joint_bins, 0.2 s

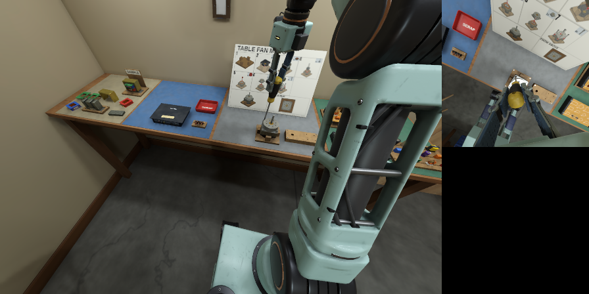R joints -7 24 1 67 0 89 146, 556 75 234, 2 1 -100, 67 -74 0, 31. Torso joints 193. Base. Camera -6 152 522, 61 14 -78, 22 -98 0

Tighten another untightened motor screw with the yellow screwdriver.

129 128 130 127 128 129 117 0 128 128 128 128
